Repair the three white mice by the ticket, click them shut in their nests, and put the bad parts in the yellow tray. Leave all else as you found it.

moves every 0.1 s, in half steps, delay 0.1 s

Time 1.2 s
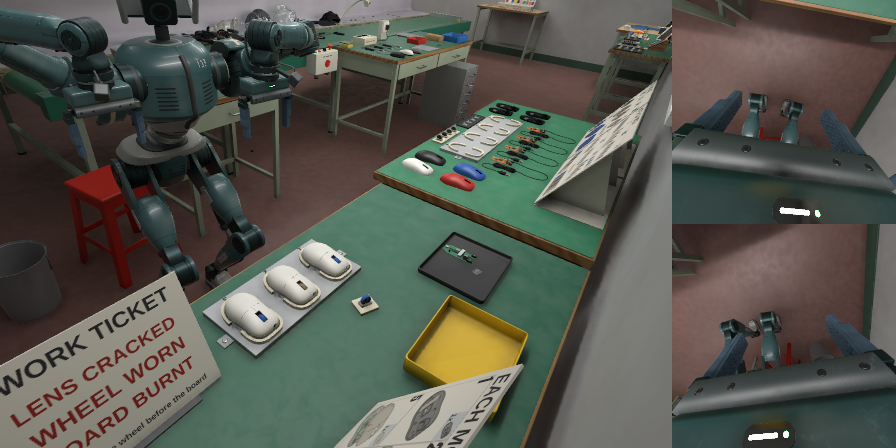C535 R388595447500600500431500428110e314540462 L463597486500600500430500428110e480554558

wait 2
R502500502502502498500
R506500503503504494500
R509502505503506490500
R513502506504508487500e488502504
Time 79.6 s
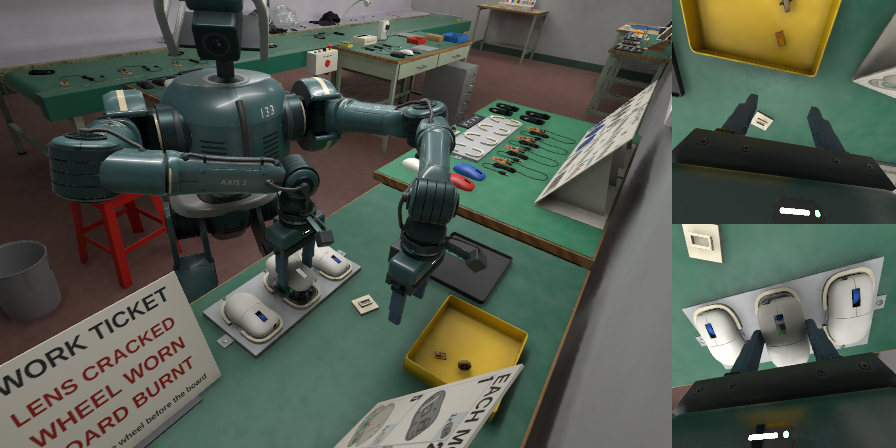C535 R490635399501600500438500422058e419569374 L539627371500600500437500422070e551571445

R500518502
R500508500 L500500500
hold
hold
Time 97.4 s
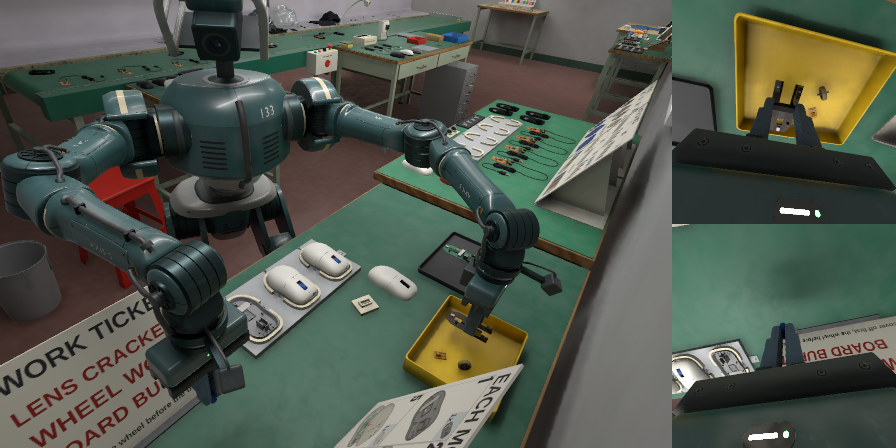C535 R467626327500600500438500422006e405573370 L572638372500600500438500422029e553580445

L500520500
L500540500
L500546500
L500534500
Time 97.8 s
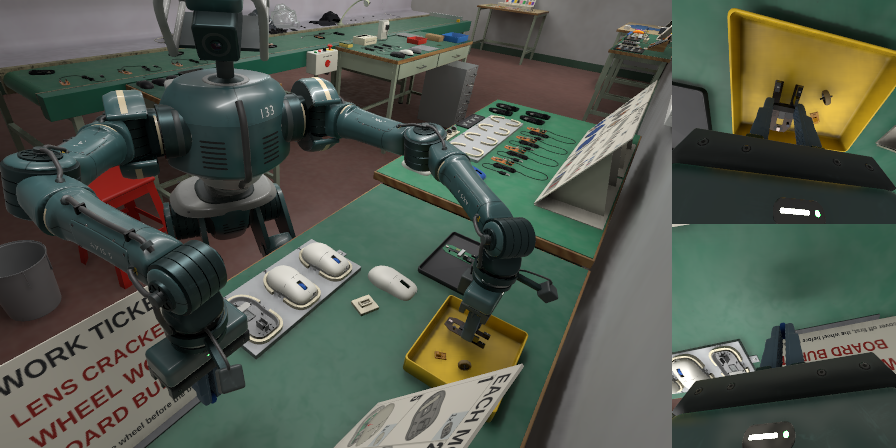C535 R467626327500600500438500422006e405573370 L572645372500600500438500422029e553584445

L500524500
L500518500
L500510500
hold
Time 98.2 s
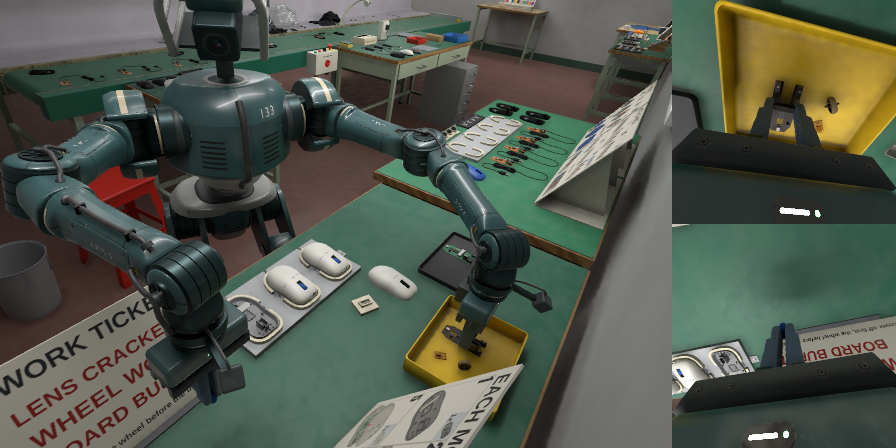C535 R467626327500600500438500422006e405573370 L572648372500600500438500422029e553586444

hold
L500500500500500500510
L500500500500500500504
L500494500
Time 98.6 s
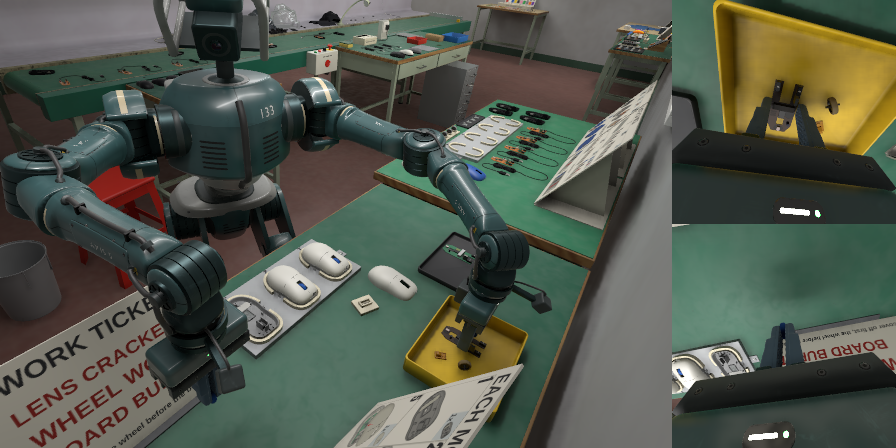C535 R467626327500600500438500422006e405573370 L572648372500600500438500422033e553586445

L500472500
L501446504
L505426520e517454524
L509424541500502500500e533448548
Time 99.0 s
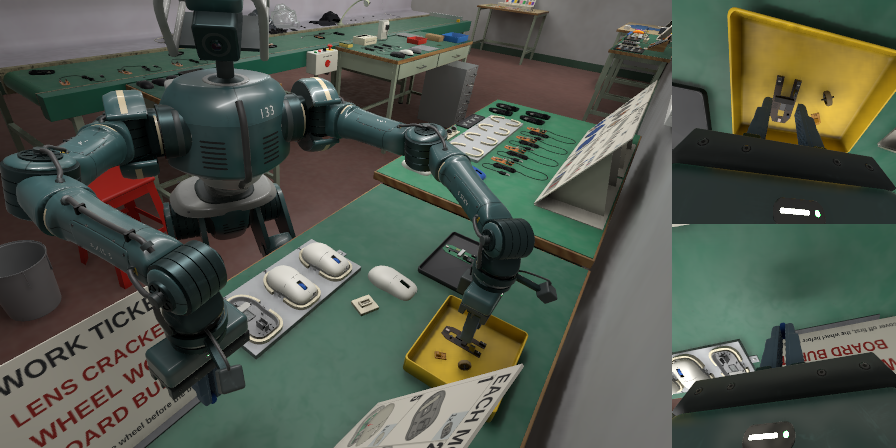C535 R467626327500600500438500422006e405573370 L572639373500600500438500422033e555580447

L518450572
L524482594500502500503
L528500605500504500500
L528500607
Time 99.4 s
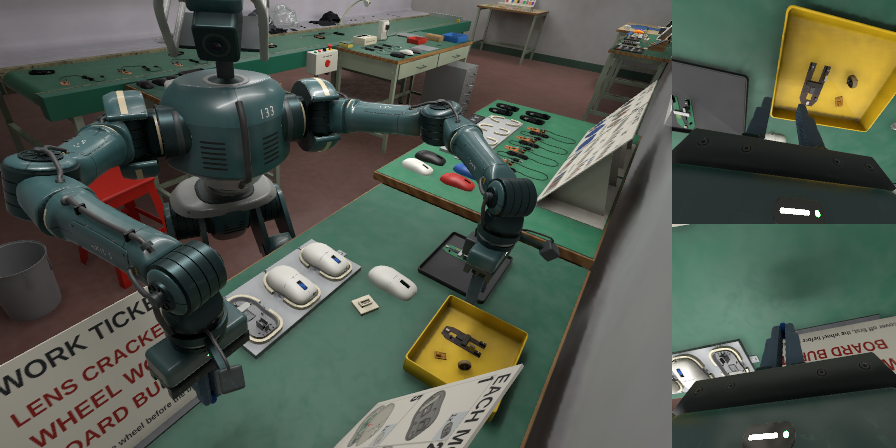C535 R467626328500600500438500422006e405573370 L577632391501600499436500423036e566574467

L526500608502502502500
L528502609502502502500
L528502605502504502500
L528502607
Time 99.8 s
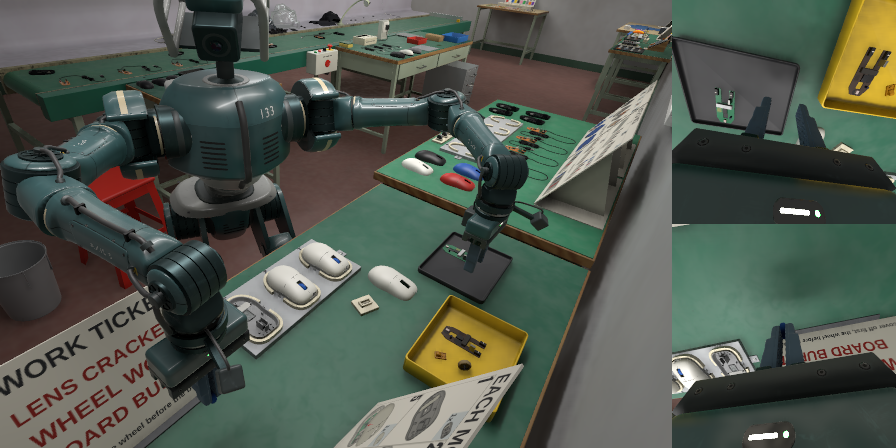C535 R467626327500600500438500422006e405573370 L583632417500600500434500425036e573576489

L526502608500504500500
L526506604500504500500
L520526578
L513546551
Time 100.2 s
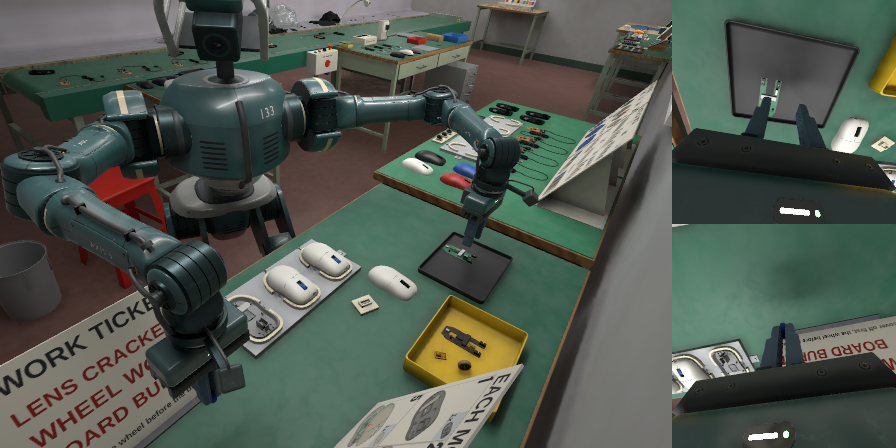C535 R467626328500600500438500422006e405573370 L588634434500600499433500426036e573580509

L505550526
L503536508
L500524500
L500516500e500496498
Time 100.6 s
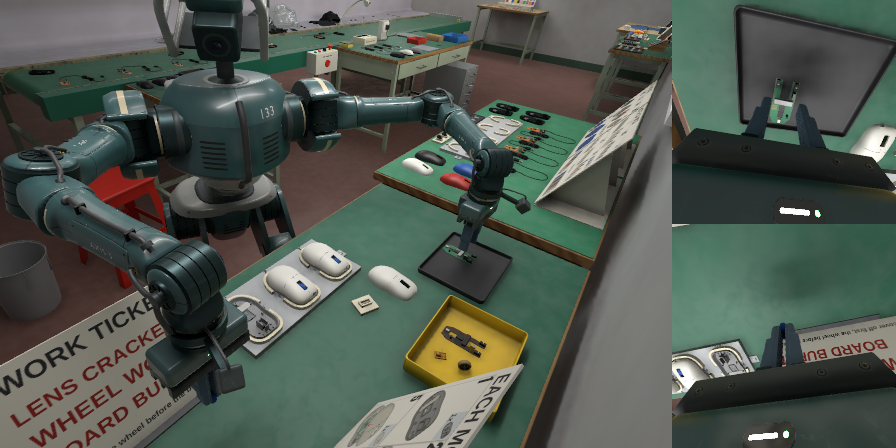C535 R467626327500600500438500422006e405573370 L589643438500600500433500426036e573583511

L500508500
hold
hold
hold
L495512505500498500500
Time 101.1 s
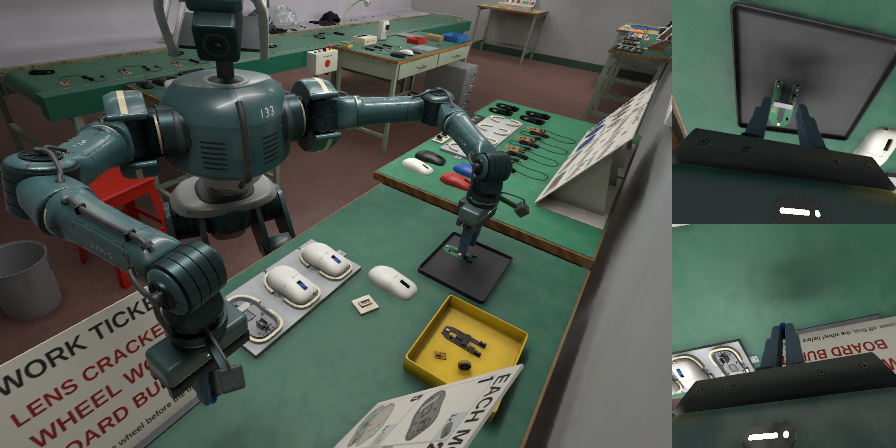C535 R467626327500600500438500422006e405573370 L589644438500600500433500426036e573582511

L491524507500496500500
L493526507
L498520502
hold
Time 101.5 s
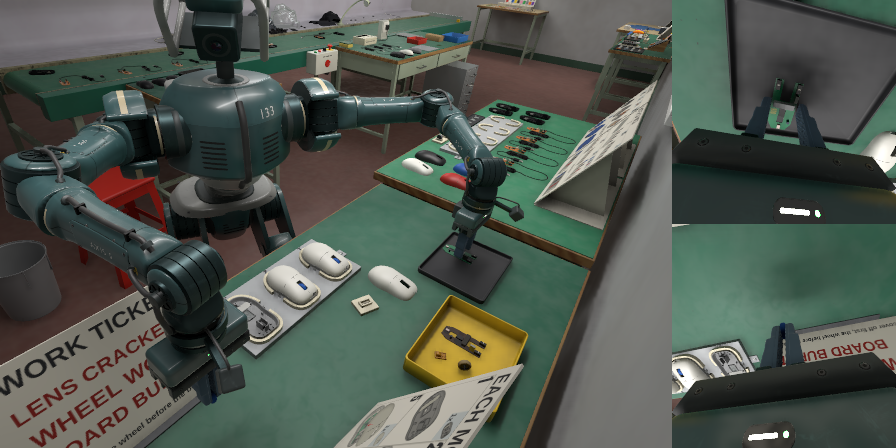C535 R467626327500600500438500422006e405573370 L587648439500600500434500425036e573583512

hold
hold
L500500498500500500482
hold
L500500500
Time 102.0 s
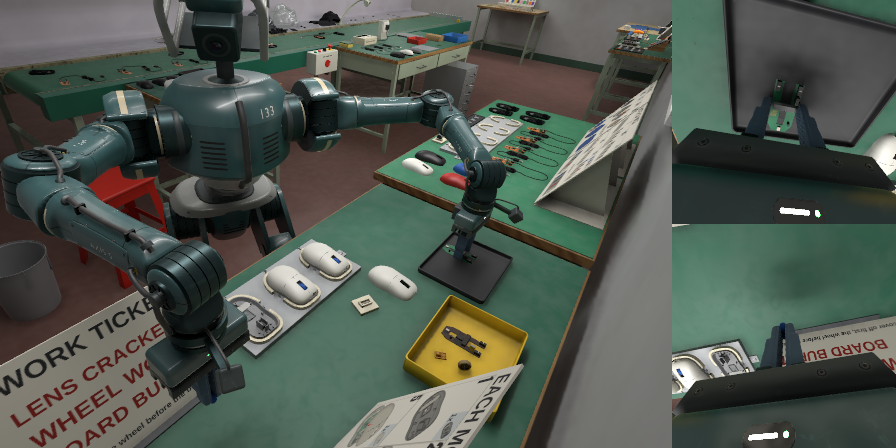C535 R467626327500600500438500422006e405573370 L587649439500600500434500425030e573583512

hold
hold
hold
L500472500
L498442498
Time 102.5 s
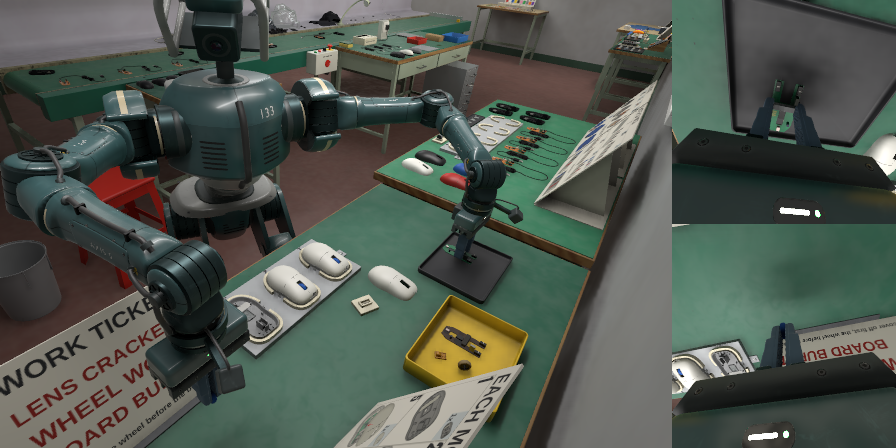C535 R467626327500600500438500422006e405573370 L588647439500600500434500425029e573583512

L481422490
L461426479
L433450464
L413480453e504480457
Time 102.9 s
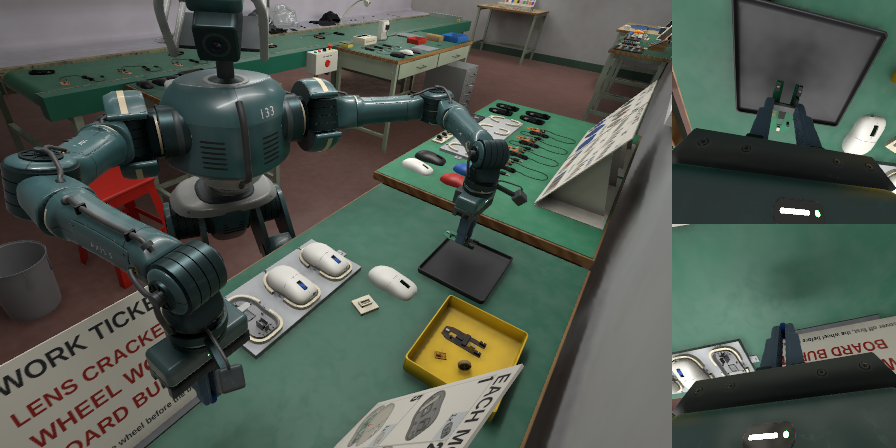C535 R467626328500600500438500422006e405573370 L580632435500600500434500425029e573580510

L402498448500498500500e503478447
L400502446e500476441
L400500448
L402498448500500502500
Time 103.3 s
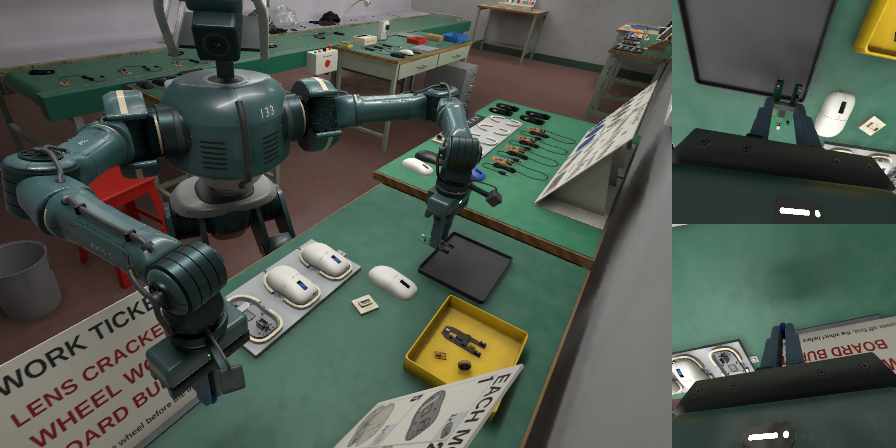C535 R467626327500600500438500422006e405574370 L561632425501600500435501424029e573575497

L402500448
L402502446500498502500
L402500446
L402500448e475478415
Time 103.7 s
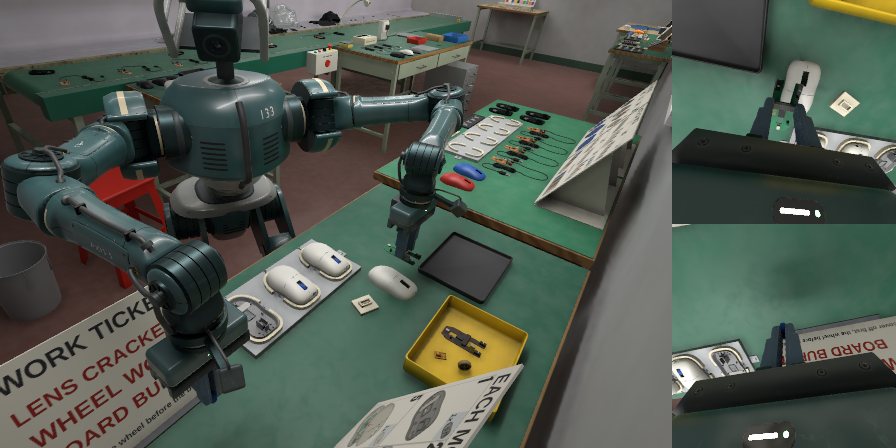C535 R467626327500600500438500422006e405574370 L541632414500600501436501424029e570572480

L402500448e466476412
L402498446
L402500446498498500500
L402500448
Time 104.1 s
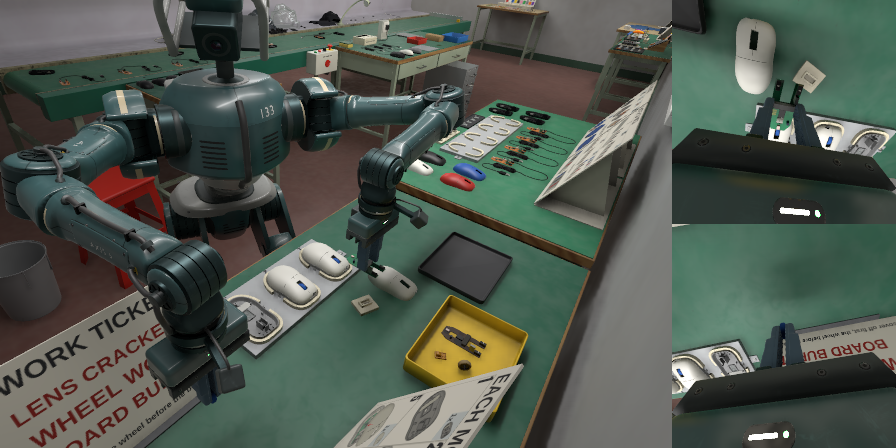C535 R467626327500600500438500422006e405573370 L517632401500600500436500423029e562568461

L402500448
L404498448
L402500446e428492425
L402500448500498500500
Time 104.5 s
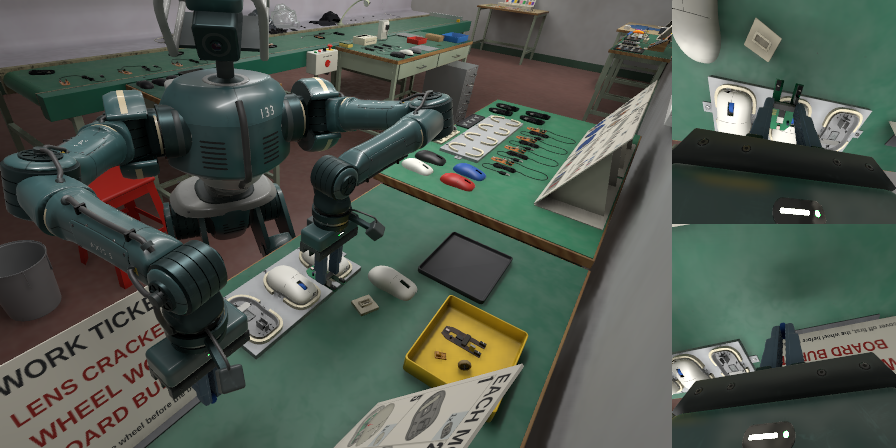C535 R467626327500600500438500422006e405573370 L496632391500600501436501423029e548567444

L400498448
L402502448
L415514455
L433526464
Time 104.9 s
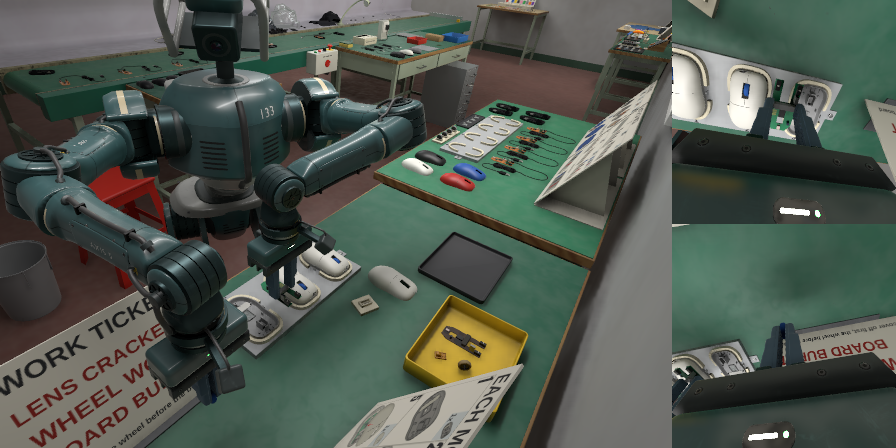C535 R467626327500600500438500422006e405573370 L478633381500600501437501422029e531569431

L463534479
L489534491
L502526498
L502518500
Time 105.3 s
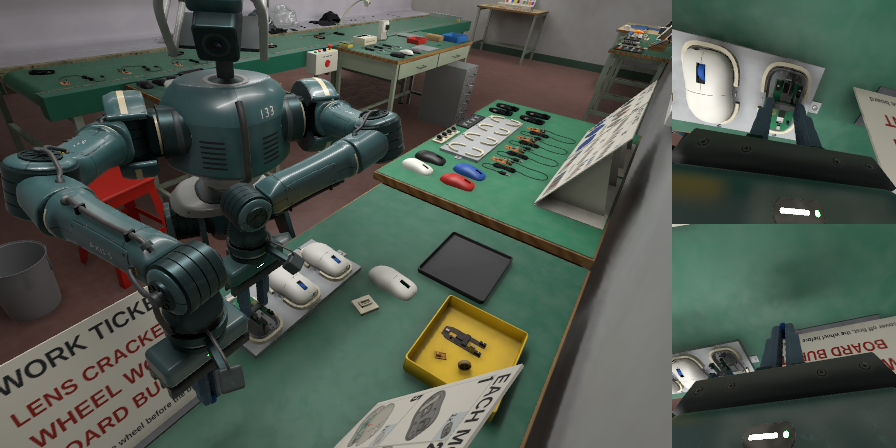C535 R467626327500600500438500422006e405573370 L471640377500600501437500422029e526573428

hold
hold
hold
L500508502
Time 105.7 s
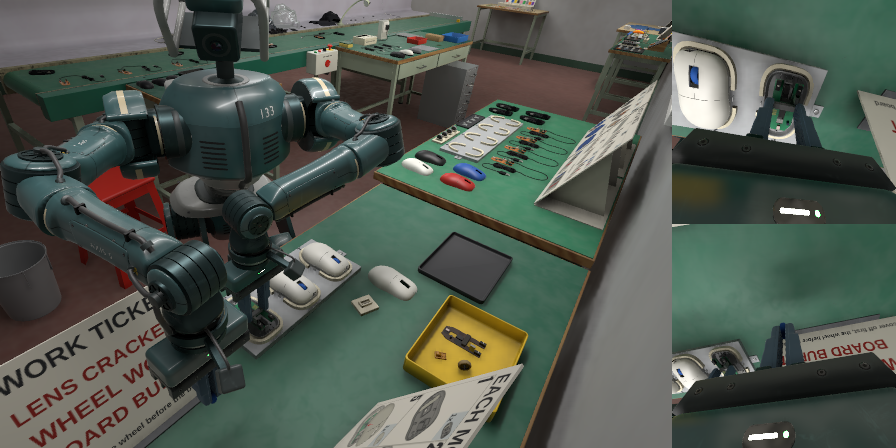C535 R467626327500600500438500422006e405573370 L471641377500600500437500422029e526573428

L500514502
L500516500
L500514500
L500514500
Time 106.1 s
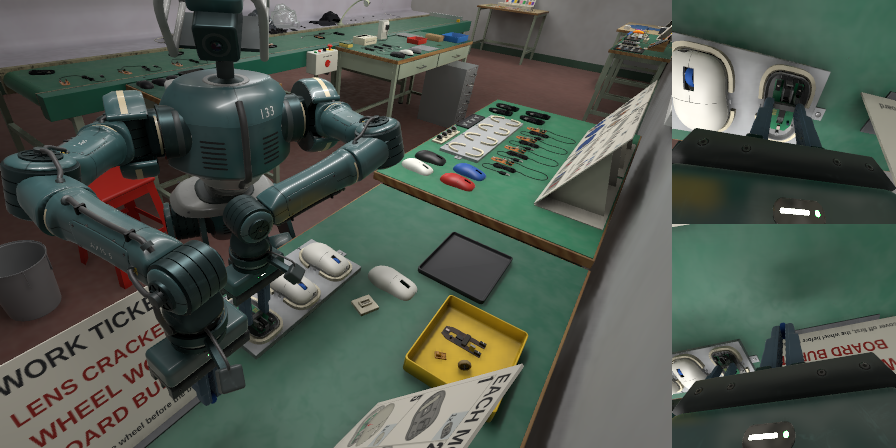C535 R467626327500600500438500422006e405573370 L471644378500600500437500422029e526575427

L500512500
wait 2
L500506500
L500502500
L502502500
L502502498
hold
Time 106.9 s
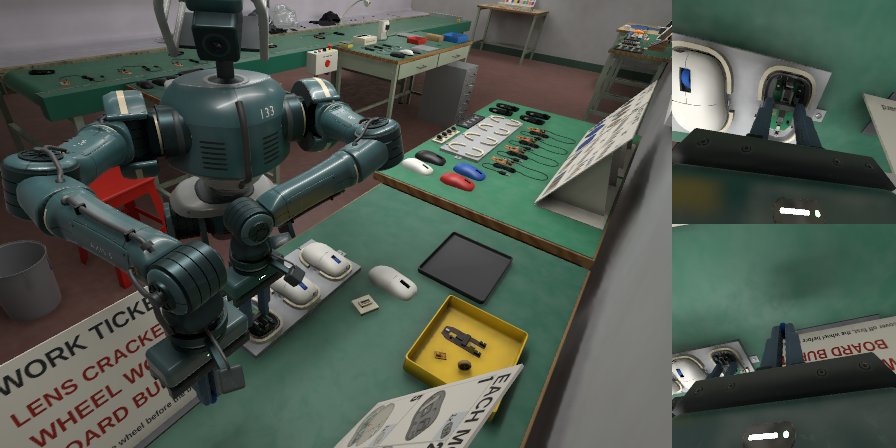C535 R467626328500600500438500422006e405573370 L471644377500600500437500422029e526575427

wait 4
L502502500
L502502502
hold
L500502502
hold
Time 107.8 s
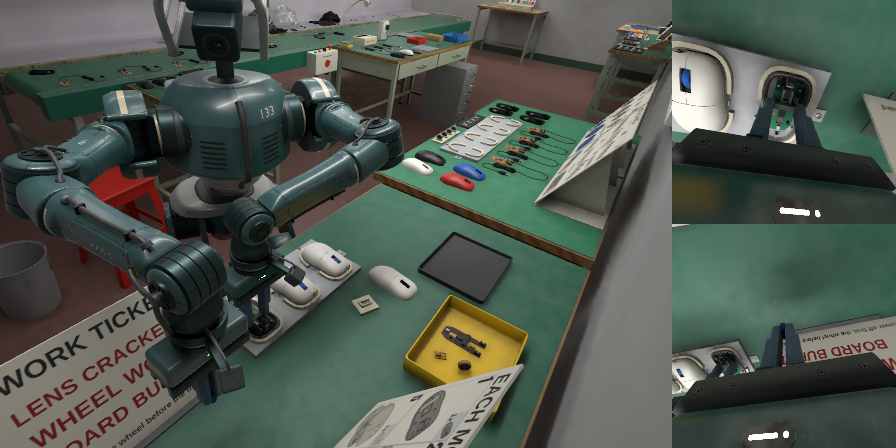C535 R467626327500600500438500422006e405573370 L471644378500600500437500422029e526575427

L498502502
L498502500
L498502498
L500502498
hold
L502502498
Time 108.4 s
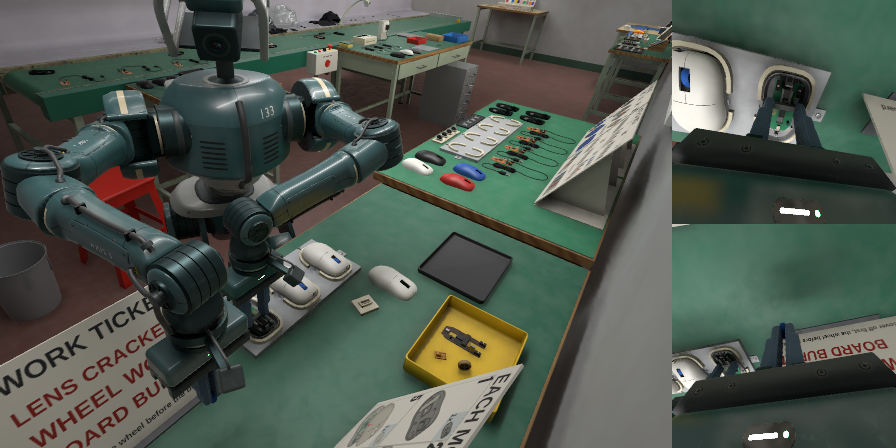C535 R467626328500600500438500422006e405573370 L471644377500600501437500422029e526575427

L504502499
hold
hold
L500488500
L500476500
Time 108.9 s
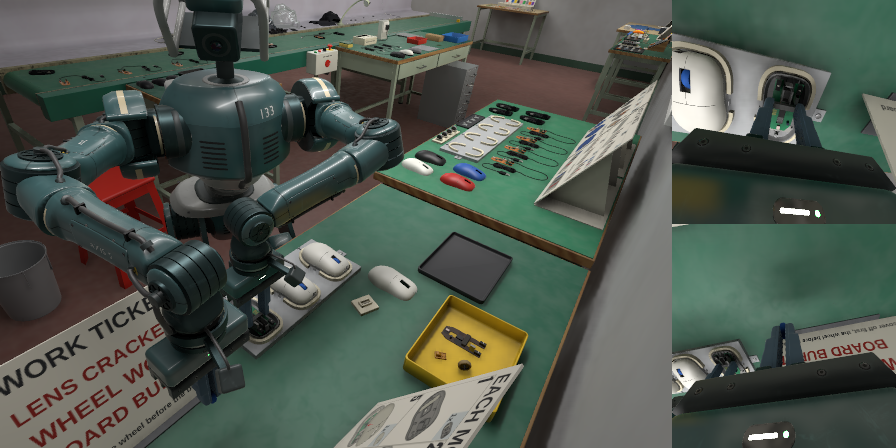C535 R467626328500600500438500422006e405573370 L471644377500600501437500422029e526575427

L500480500
L500492502
hold
hold
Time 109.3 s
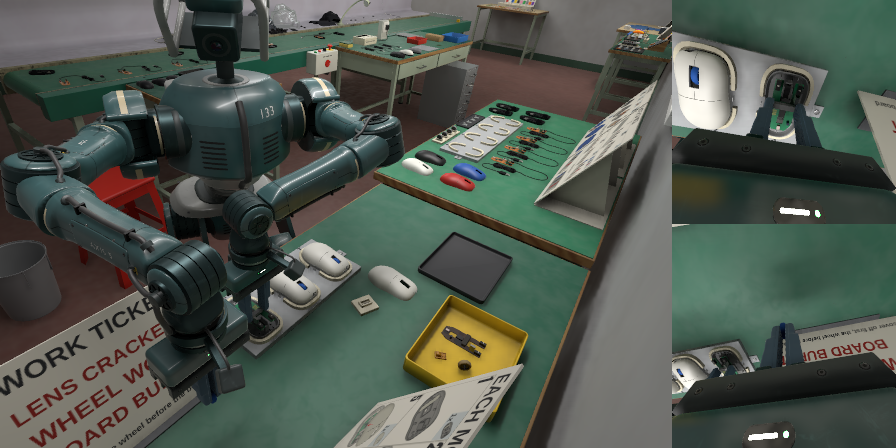C535 R467626327500600500438500422006e405573370 L471641378500600500437500422029e526574428

L500510500
L500520500
L500522500
L500518500
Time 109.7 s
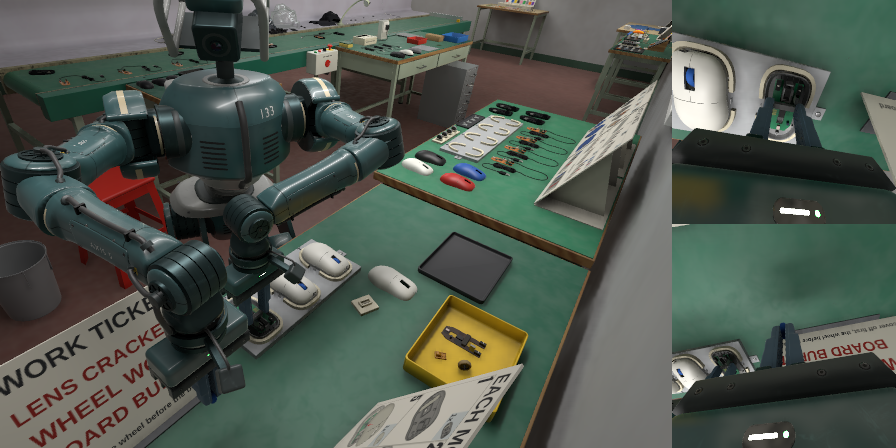C535 R467626327500600500438500422006e405573370 L471644378500600500437500422029e526575427

L500512500
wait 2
L502506498
L502502498
L504502499
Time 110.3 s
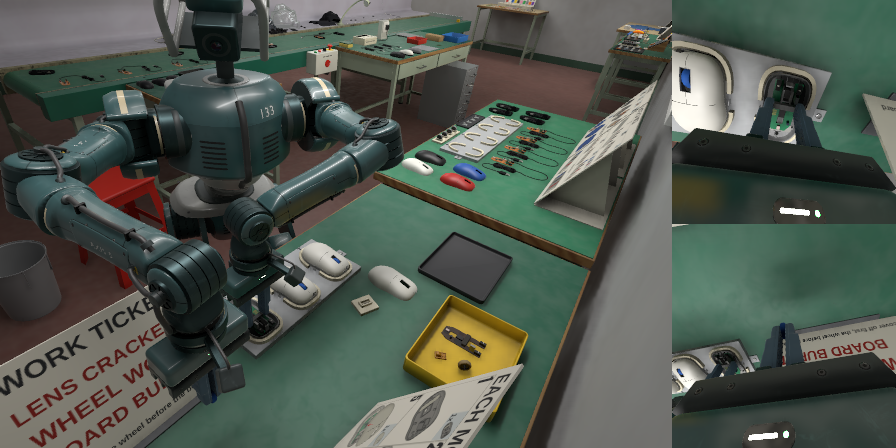C535 R467626328500600500438500422006e405573370 L471644377500600501437500422029e526576427

hold
L502502502
L503502504e500490502
L501502504
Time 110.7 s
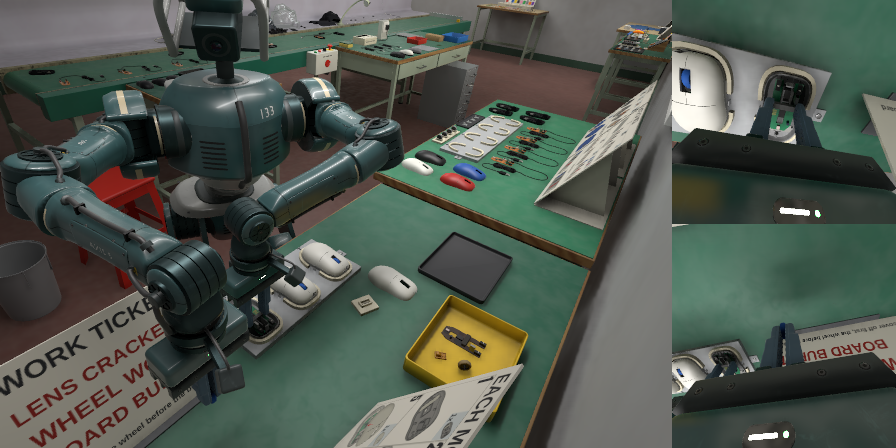C535 R467626327500600500438500422006e405573370 L471644378500600500437500422029e526575427

L498502502
L498502500
hold
L498502498
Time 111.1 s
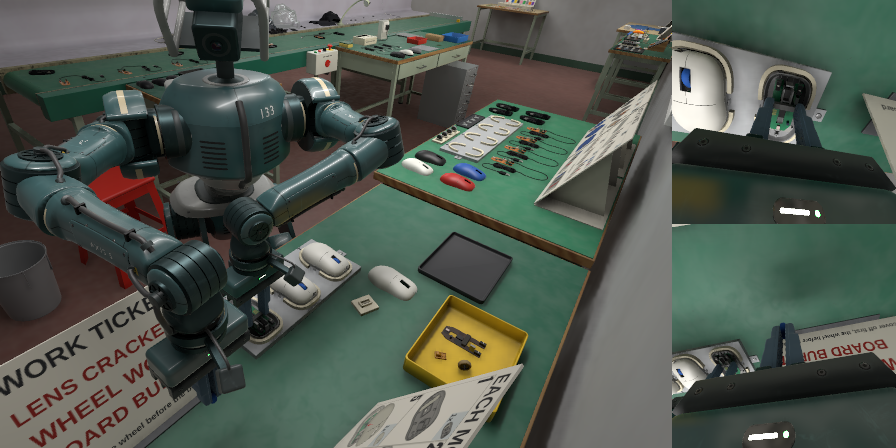C535 R467626328500600500438500422006e405573370 L471644378500600500437500422029e526574427

L499502496
L502502498
L504502497
hold
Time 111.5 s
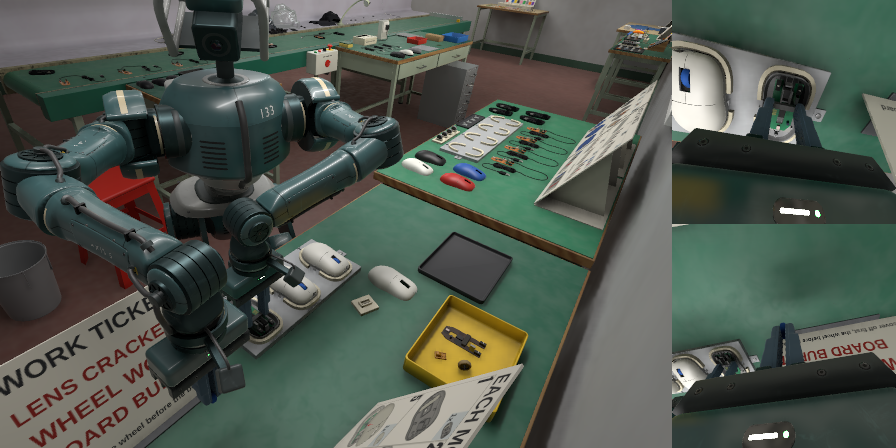C535 R467626328500600500438500422006e405573370 L471644377500600501437500422029e526575427

hold
L502488500
L500476502
L500478502
hold
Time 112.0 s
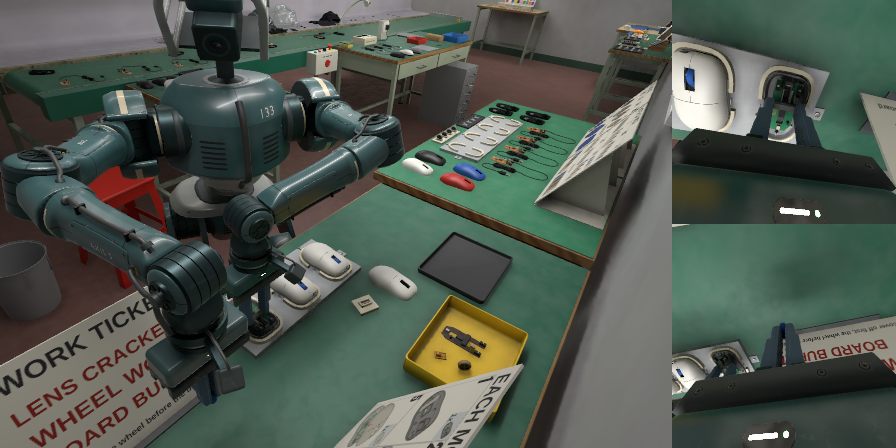C535 R467626327500600500438500422006e405573370 L471641378500600500437500422029e526573428

hold
hold
L500508500
L500518500
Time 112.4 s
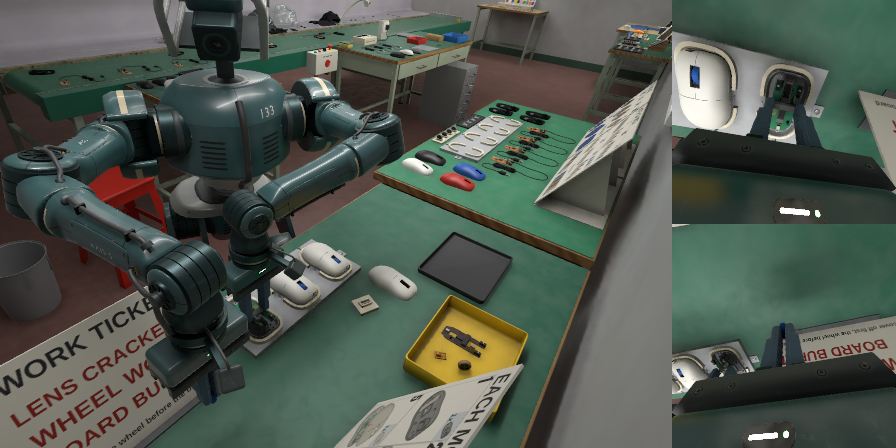C535 R467626327500600500438500422006e405573370 L472641378500600500437500422029e526573428

L500522500
L500520500
L500512500
hold
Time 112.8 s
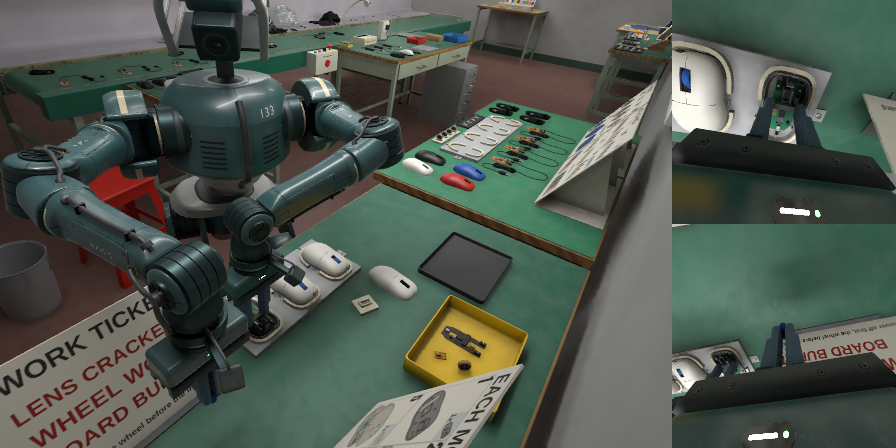C535 R467626328500600500438500422006e405573370 L471644378500600500437500422029e526575427

hold
L502504502
L504502501
L503502504
hold
L499502504
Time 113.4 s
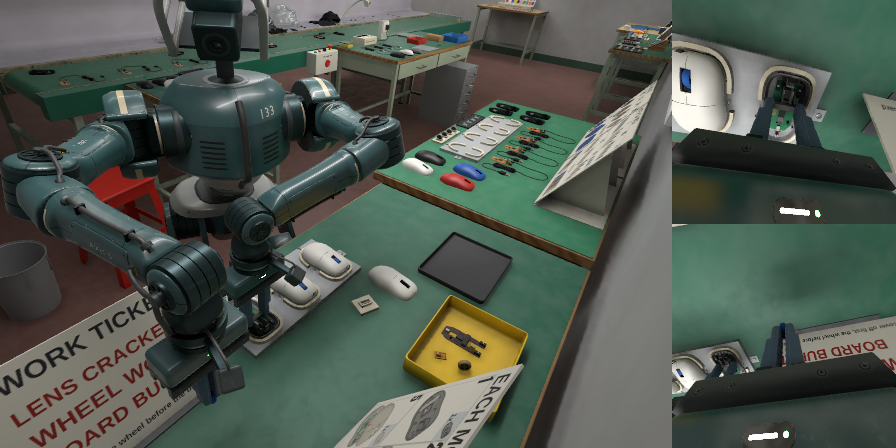C535 R467626327500600500438500422006e405573370 L471644378500600500437500422029e526574427

L496502503
L496502501
L498502498
L500502498
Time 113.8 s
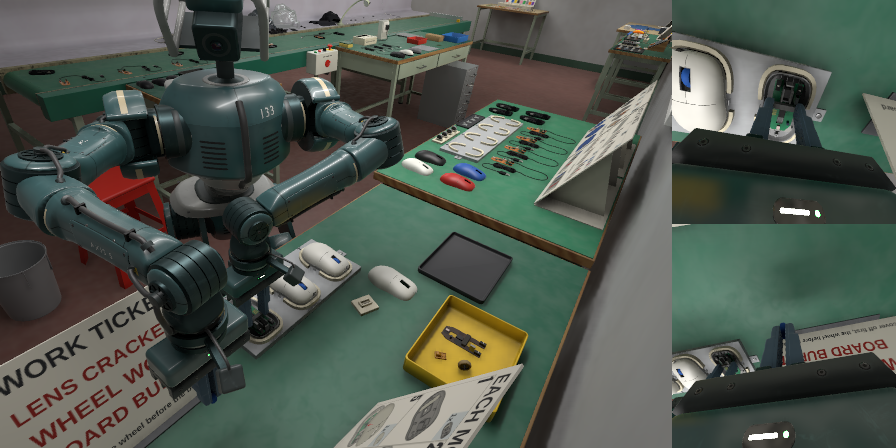C535 R467626328500600500438500422006e405573370 L471644378500600500437500422029e526575427

L501502496
L504502497
L504502499
L504502501
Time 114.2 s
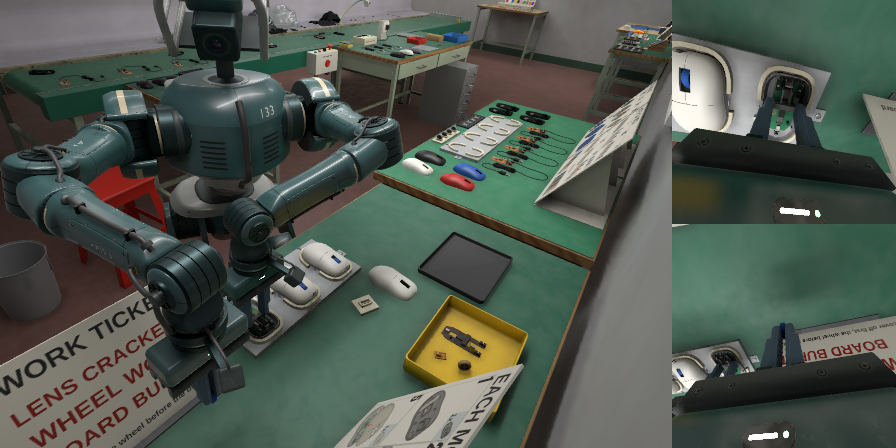C535 R467626328500600500438500422006e405573370 L471644377500600501437500422029e526575427

L504502503
hold
hold
L502508500
L500514500
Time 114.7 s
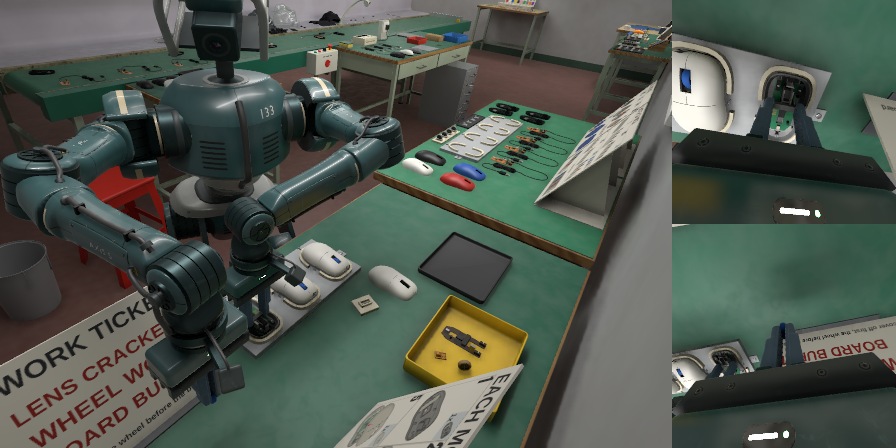C535 R467626328500600500438500422006e405573370 L471644378500600500437500422029e526575427

hold
hold
L500504502
L500496502
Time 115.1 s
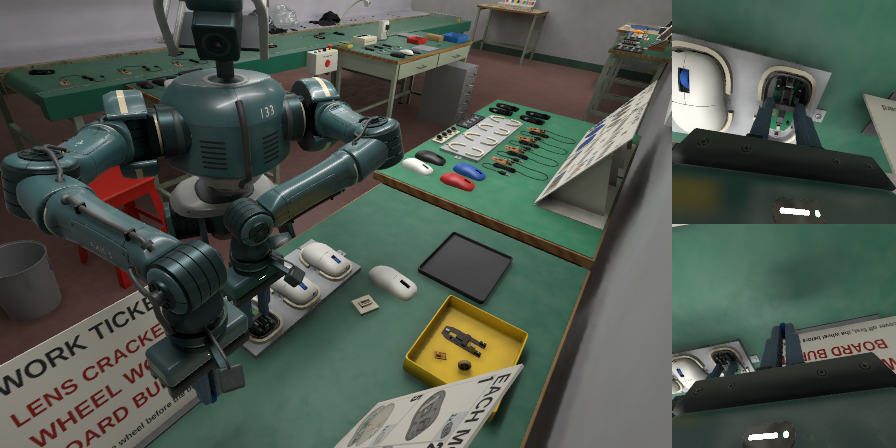C535 R467626328500600500438500422006e405573370 L471645377500600500437500422029e526575427

L500494502
hold
hold
hold
L500496502
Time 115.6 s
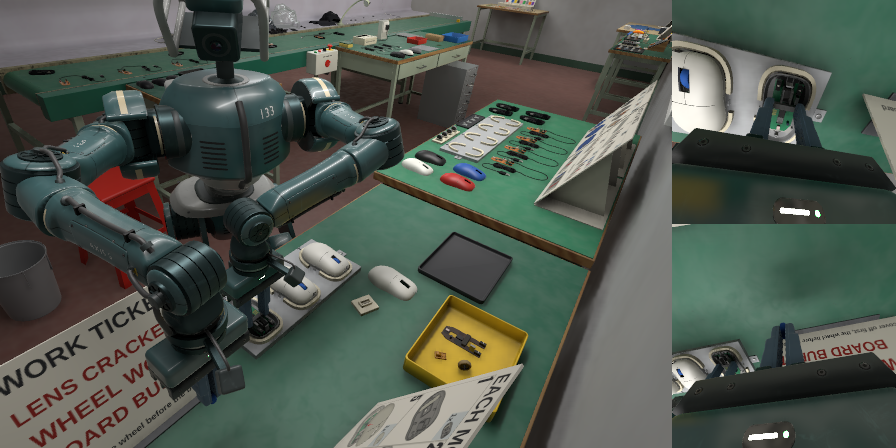C535 R467626327500600500438500422006e405573370 L471645377500600500437500422029e526575427

L500498502500498500510
L500500502500498500504
L500494500500500500500
L502470500
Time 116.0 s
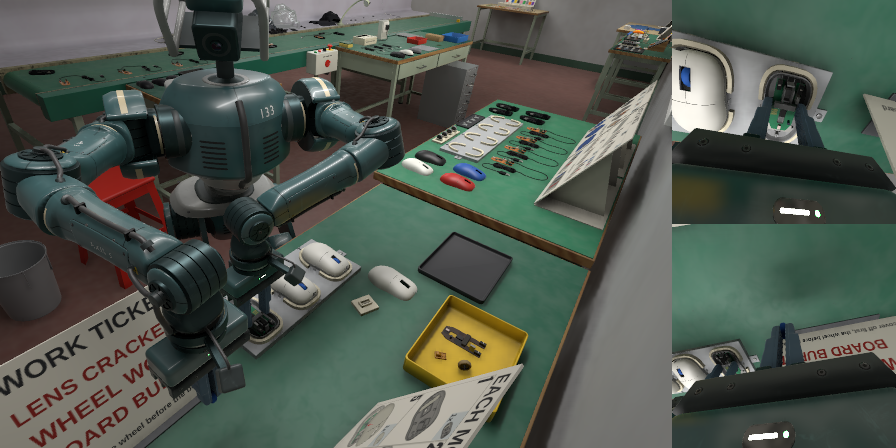C535 R467626327500600500438500422006e405573370 L471644378500600500437500422033e526575427

L508446503500500500537
L536440515
L566452530
L590472541
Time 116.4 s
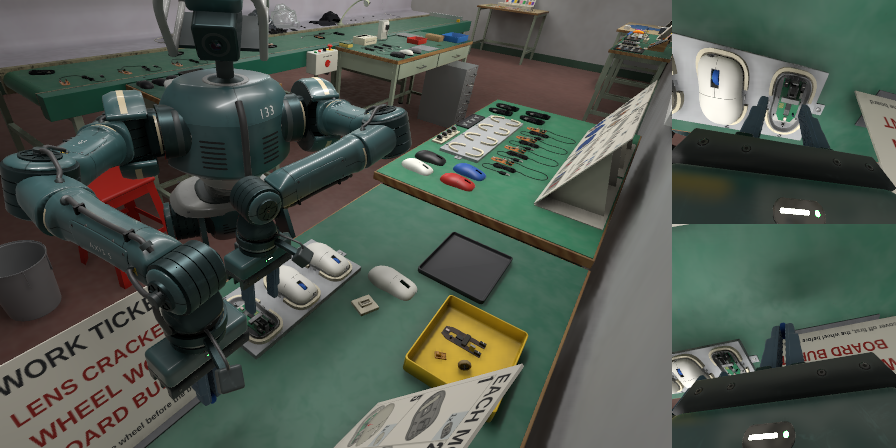C535 R467626327500600500438500422006e405573370 L479633381500600500438500422052e533569432

R501500504 L601492545
R506502528 L605500547e581494566
R511502555 L605500547e576496571
R516504579 L603500547e568500574
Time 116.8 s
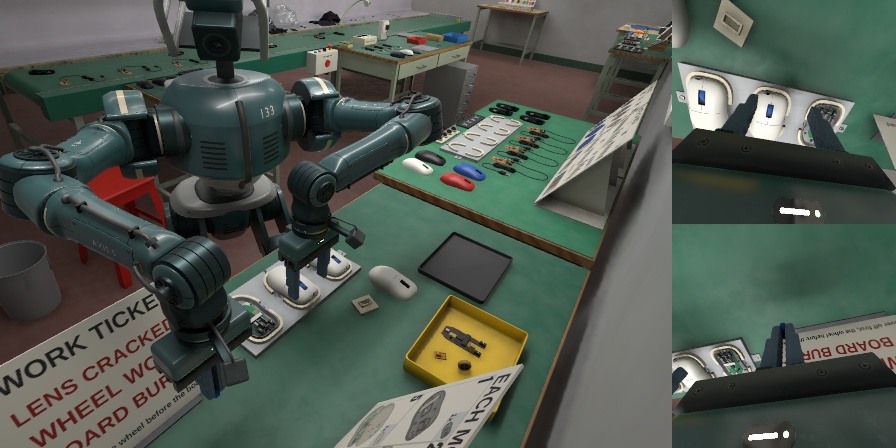C535 R468626333500600500438500422006e402572370 L500632390500600499438499422070e551567446

R520506592500500498500 L603502547e562504577
R521508600 L603500547
R522506604 L605500547
R522506604e498490502 L605502547
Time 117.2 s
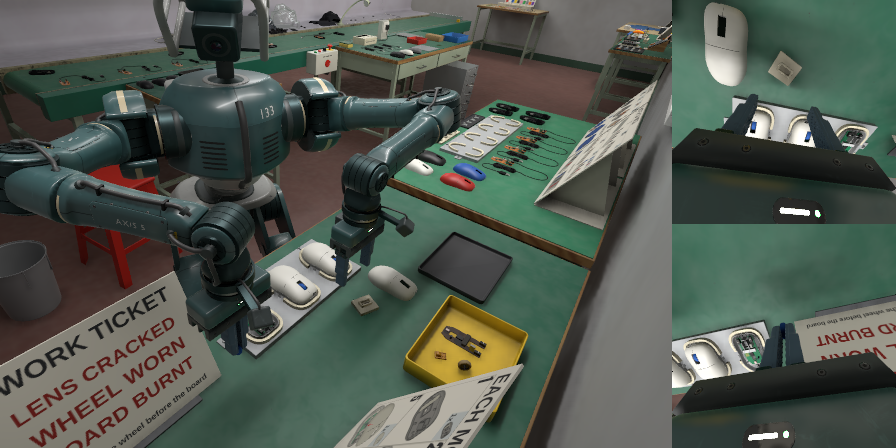C535 R473628357501600499438500422006e398571370 L525632401500600500437500422070e564569463

R521508600e508488503 L601504545
R518518588e512494502 L588514539
R515528569500500498500 L571530531
R509530539 L543538519
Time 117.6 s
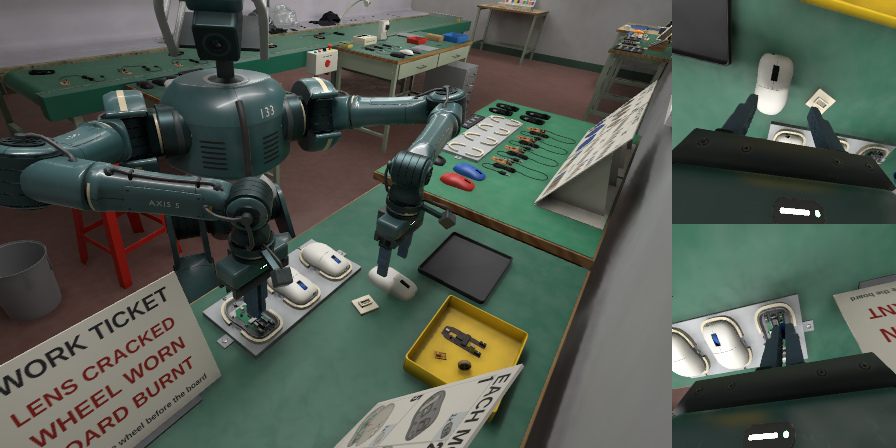C535 R476632374502600499438500422006e401570370 L543636409500600500438500422070e570573478

R502528514 L515536506
R498524500 L500528500500502500500
R500518498 L500518498
L500508500
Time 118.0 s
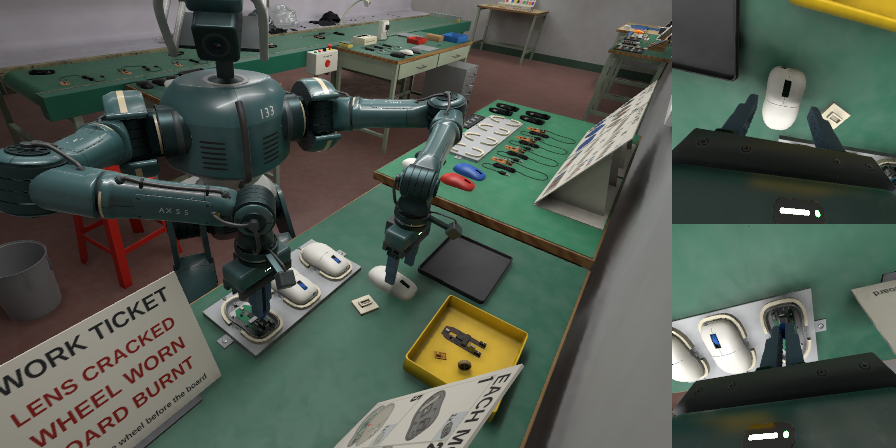C535 R477637374502600499438501422006e401572370 L544641409500600500437500422070e571576479

R500502500
hold
hold
R500508500
R500518500
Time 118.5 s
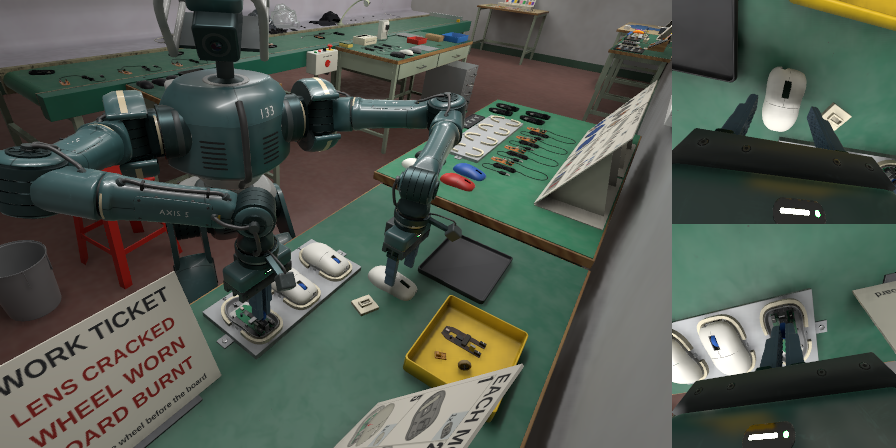C535 R476637374502600499438501422006e401572369 L543642409500600500437500422070e571576479

R502522500
R502518500
R500510498
hold
